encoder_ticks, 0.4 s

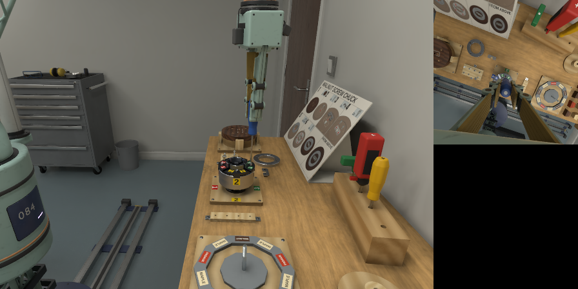R joints -5 30 96 0 53 -8, 798 68 242, 0 0 -100, 22 -98 0, 25. Torso joints 153. Camera 730 -645 432, -4 93 -38, 100 5 0
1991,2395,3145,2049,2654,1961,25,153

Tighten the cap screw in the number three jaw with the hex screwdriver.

1990,2395,3144,2048,2654,1530,0,153
